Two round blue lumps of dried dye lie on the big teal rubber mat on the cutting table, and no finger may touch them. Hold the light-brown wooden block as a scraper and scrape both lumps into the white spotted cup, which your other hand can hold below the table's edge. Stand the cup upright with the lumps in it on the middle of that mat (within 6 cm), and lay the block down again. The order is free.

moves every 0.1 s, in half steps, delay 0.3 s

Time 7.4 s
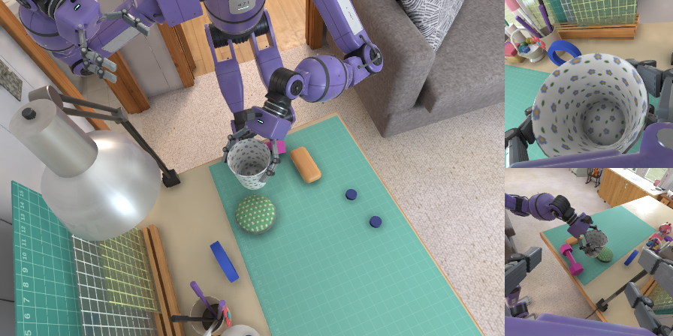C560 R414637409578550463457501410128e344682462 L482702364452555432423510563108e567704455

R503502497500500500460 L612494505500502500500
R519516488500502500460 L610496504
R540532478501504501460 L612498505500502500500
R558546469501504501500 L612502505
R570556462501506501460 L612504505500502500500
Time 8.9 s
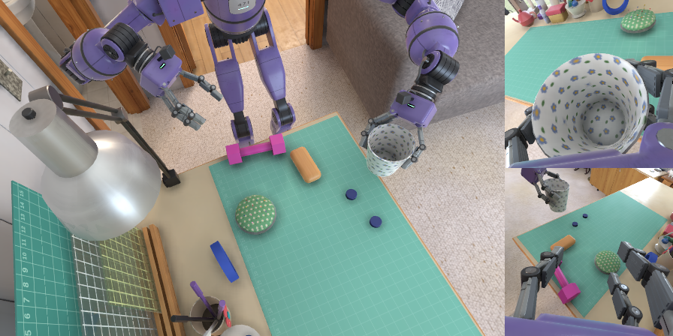C560 R457671387571556456446503416078e348679448 L570706369447555435427510568108e603684493

R582566478508518506500e579540414 L554580503
R583566482507522507500 L524598500
R584564487508524509500 L503610500
R587564492509526510500 L497612500
R587564498509528510500 L496612501
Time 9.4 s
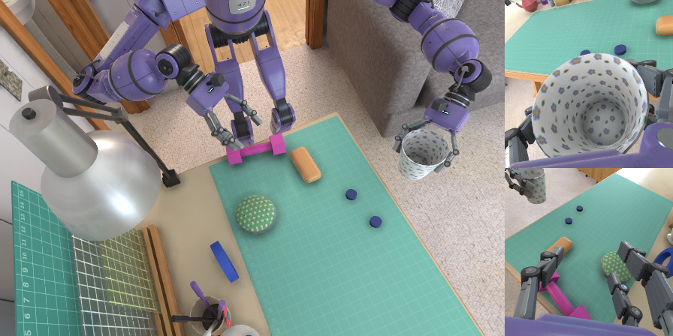C560 R479689381560562449433504426078e366686426 L589723370447556436428510569108e600689491

R586564501509530510500 L497610500
R586564504512530511500 L494610500
R585564505512530511500e624508462 L490604498
R571554504509524510500e595474456 L474578491
R552538502505518509500e567466461 L456546483
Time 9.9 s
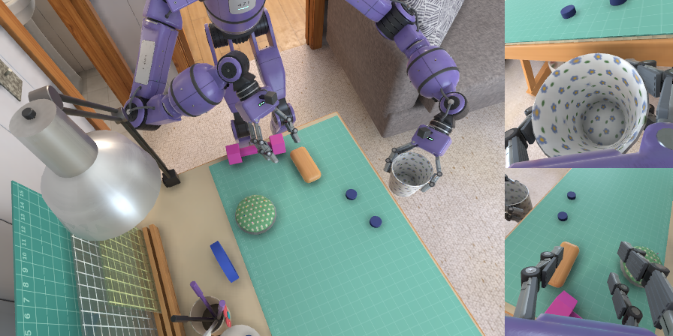C560 R505708380537573443415503448078e403701412 L588757370447555436428510569108e590702486

R527520503504510504500e537478478 L451518482
R507506502 L461502486
L478496493
L492500500
hold
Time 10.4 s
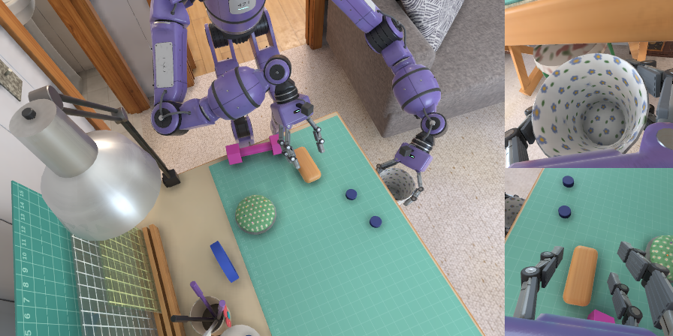C560 R514715380526577442409500459078e419695405 L579766366448556436428511568108e584707482

hold
R503518497500502500500e495494497
R503538495e491486492
R503552495500502500500e487478488 L500498500
R502556496e488488492
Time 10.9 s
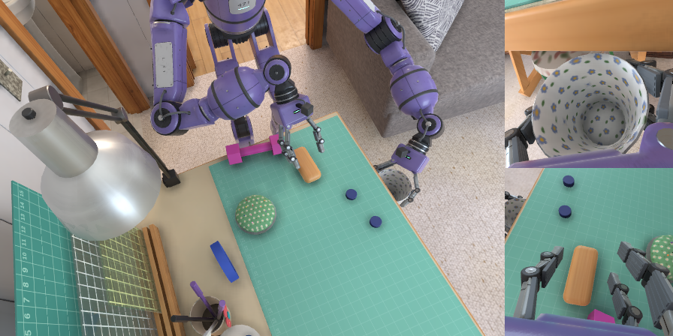C560 R515718380526577442409500459078e419695404 L578766366447556436428511568108e583707482

R500544500e491502502
R499530501e493510507
R500514500e496504504
hold
hold
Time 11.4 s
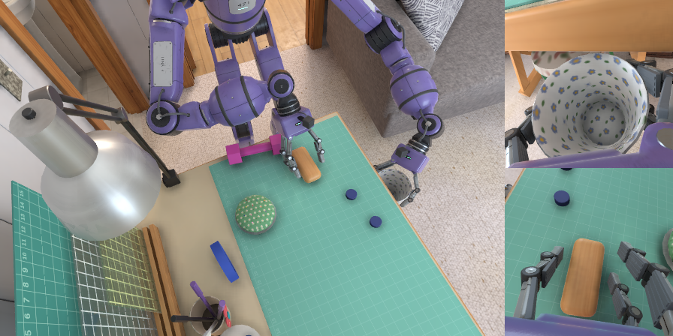C560 R515729379526577441408500460078e416693404 L578766366447556436428511568108e584707482

R499498501500500500460
R499498501500500500460
R500500500500500500460
hold
R500500500500500500460
R500500500500500500460
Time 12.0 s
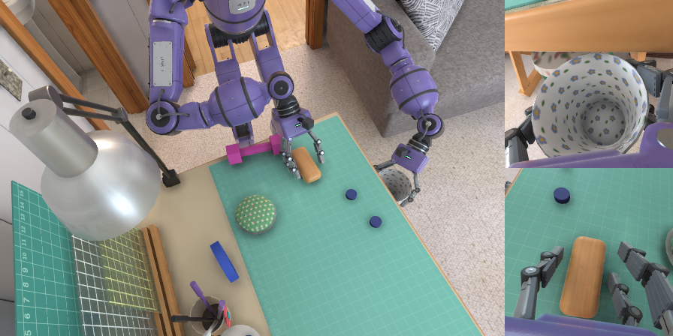C560 R515730379526577442408500460077e416693404 L578766366447556436428511568108e583707482

R500498497500500500490
R506490489500500500490
R513480475500500500490
R522478456
R531482438501498499500
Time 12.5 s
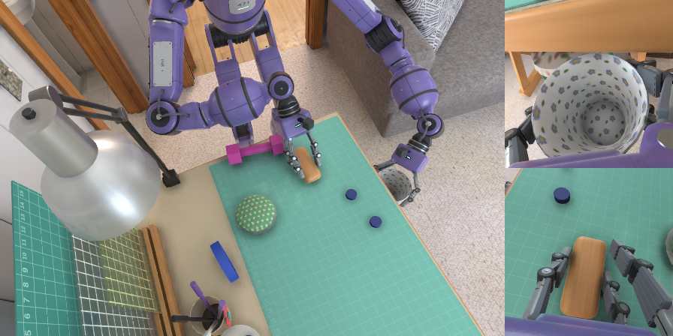C560 R515729378526577442408500460054e417693403 L578766366447556436428511568108e583707482

R538488423499496499500
R545496415499494499500
R546500411499492499500
R545502415
R535512437499496499500
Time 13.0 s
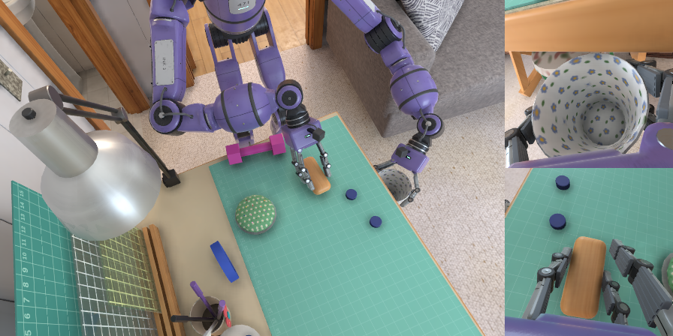C560 R523726363527577442409500458054e424688400 L578766366448556436428511568108e584707482

R528518462499496499500
R514514485
R504504496
hold
hold
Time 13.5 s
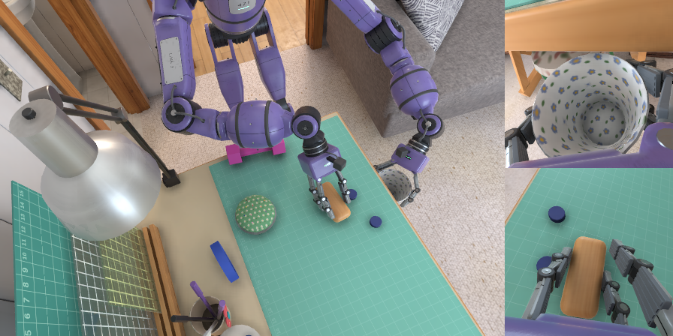C560 R533729346530577443411500454054e432685399 L578766366447556436428511568108e583707482

R520500514501500501500
R544500525
R555498532e551496503
R555498532e549496504
R555498529e552498507
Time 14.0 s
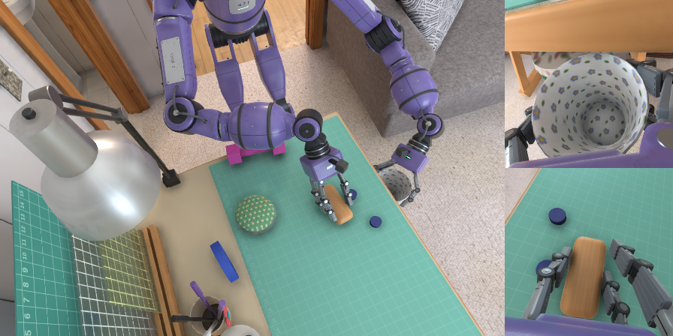C560 R537729348529577444411500454054e437686399 L578766366448556436428511568108e583707482

R556500530e550496509 L500498500
R556498530e549480501
R553498530e549474501
R552498529e551476506
R552498529e551472506
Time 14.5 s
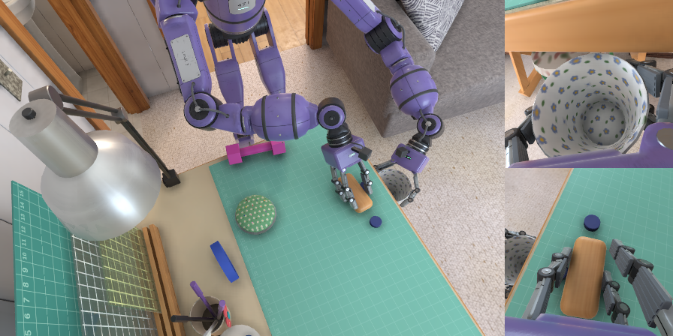C560 R553729356529577443411500454054e451683400 L578766366447556436428511568108e584708482

R547498525e544476507
R532496517
R501482501
R474468483500498500500
R463464455500488500500
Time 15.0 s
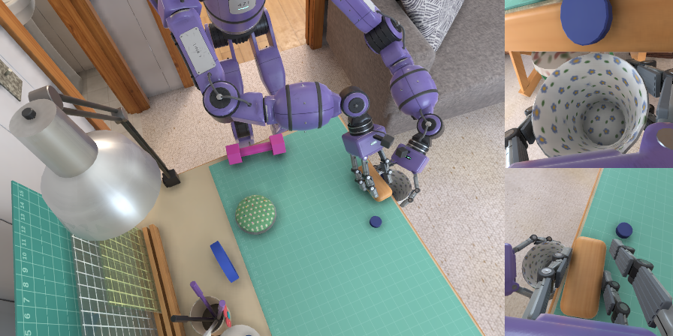C560 R565729363529577443411500454054e463678402 L578766366447556436428511568108e583707482

R464474433500478500500
R475486421501470499500
R484496418501468499500
R488498417500466500500
R488498417499466499500
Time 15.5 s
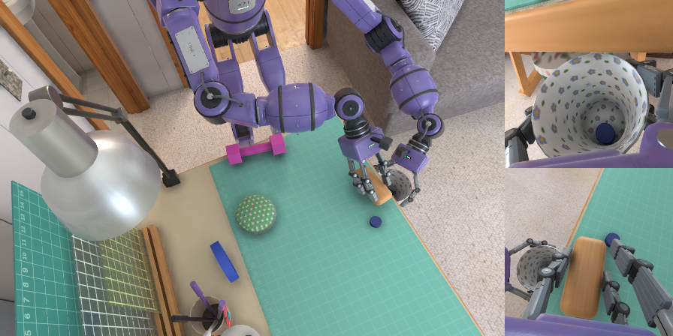C560 R559723352535577447417500444054e452673397 L578766366447556436428511568108e583707482

R488496417499466499500
R486500418499466499500
R489502427499470499500
R492506437499474499500
R498516459499482501500
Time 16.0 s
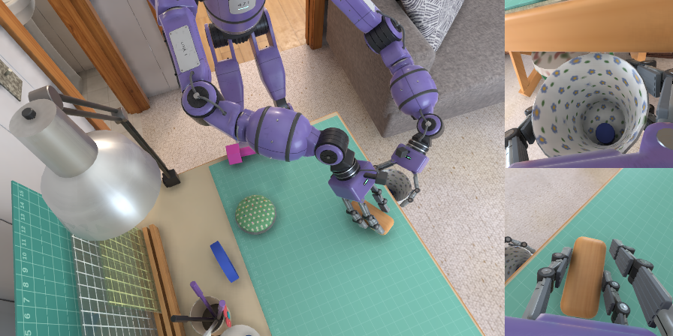C560 R555723327552577463442501419054e452668395 L578766366448556436428511568108e583707482

R503534489499492501500
R505534506499498501500
R501520504
hold
R500498503
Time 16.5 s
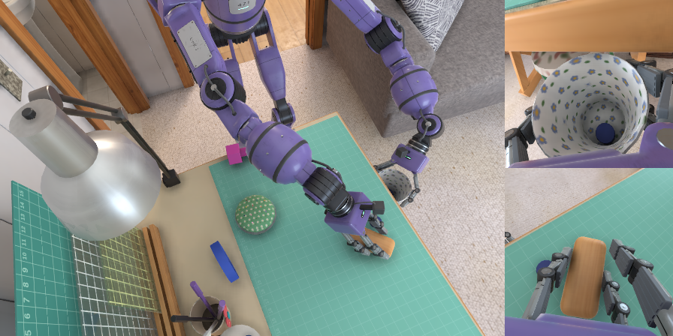C560 R554729319556577471454500411054e464668399 L578766366447556436428511568108e583707482

hold
hold
hold
R510498518
R522496537499500499500
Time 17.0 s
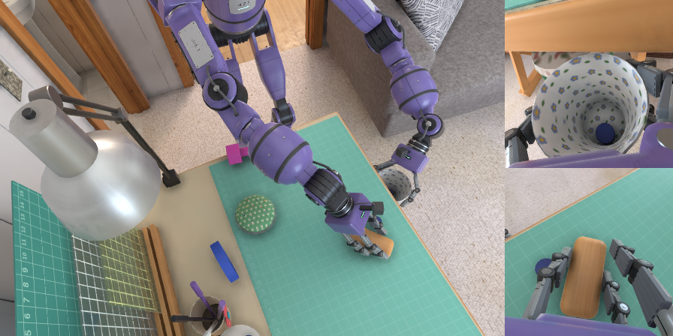C560 R554729319556577471454500411054e464668399 L578766366447556436428511568108e583707482

R527498548
R524500551
R524500551
R525498550
R525498550
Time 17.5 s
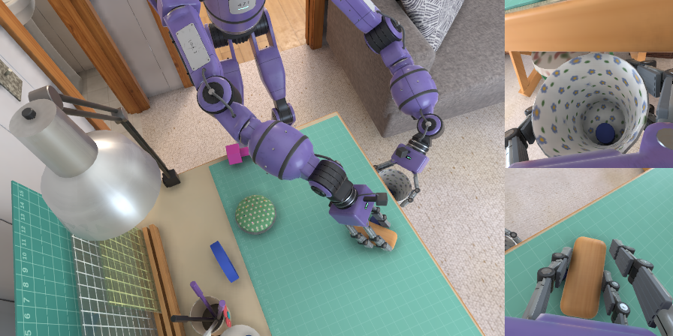C560 R559729328557577470453500412054e458671398 L578766366447556436428511568108e583707482

R525500550
R525500550
R525500550
R527498551
R525498550
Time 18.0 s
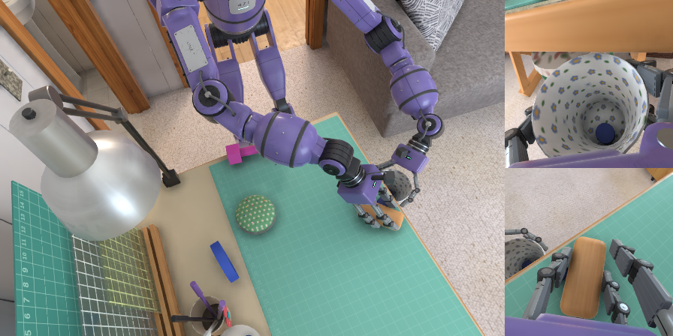C560 R566729342557577470453500411054e456672398 L578766366447556436428511568108e583707482

R520500541
R515500529
R509498516
R504498507
hold
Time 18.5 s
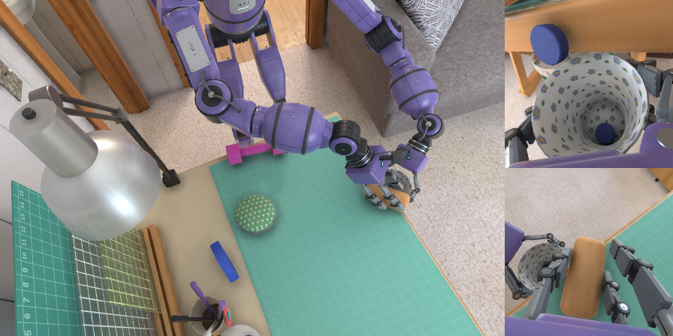C560 R572729353557577470454500411054e458673398 L578766366447556436428511568108e583707482

hold
R478484509 L526498509
R455470519500502500500 L551492519
R429468528500510500500 L555460520499502501500
R416476538501520501500 L543426515
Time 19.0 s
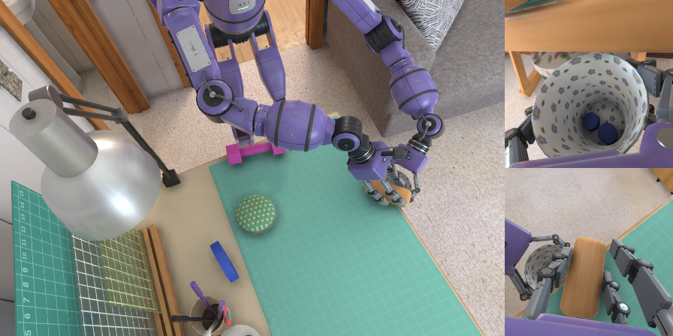C560 R571728355557577470454500411054e456673398 L580766367448556436428511568108e584707482

R409486539501528501500 L526402509500500497500
R409494536501534501500 L510394505e536466532
R410500534501536501500 L501390501
R410500534501536501500 L503390500
R410500534500536500500 L503390500
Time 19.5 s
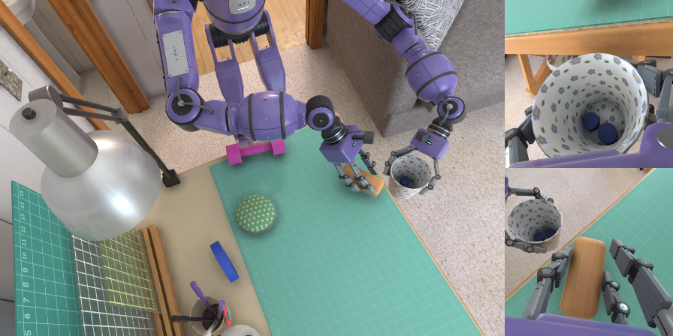C560 R549723364550577459437500423054e435675394 L589747370448556436428511568108e593699488

R410500534500538500500 L499392499
R409500536501538501500 L485400484499498501500
R411502536501536501500e465514509 L470416463499496501500
R433516533500526503500 L450448440500492500500
R457528527500514503500 L436478425500488500500
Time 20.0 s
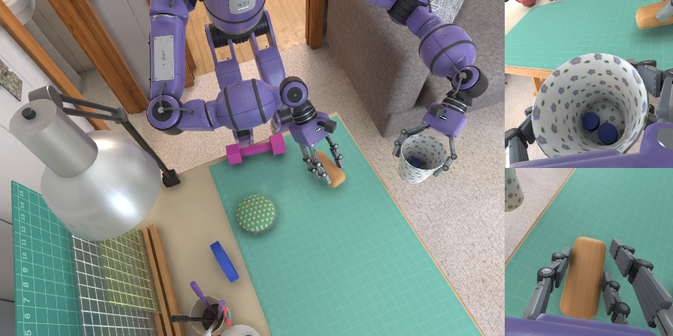C560 R525722373534577445414501448054e421681397 L588718369448556435427511568108e601687491

R479532519501506501500 L430496418499486501500
R492528509500502500528 L428498416499488501500
R498518504 L428498416499488499500
L430498418499486499500
L430498418500486500500e455508428
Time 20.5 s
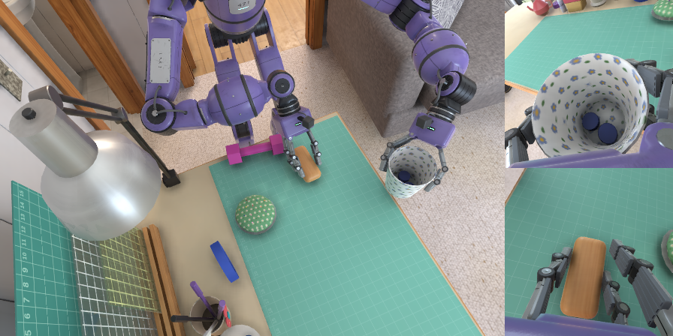C560 R515729379526577441408500460054e416686400 L570711347455555430421511560108e597686476

L428500416500486500500
L428500416500486500500
L428500416500486500500
L428498416499488499500
L428500419499488499500
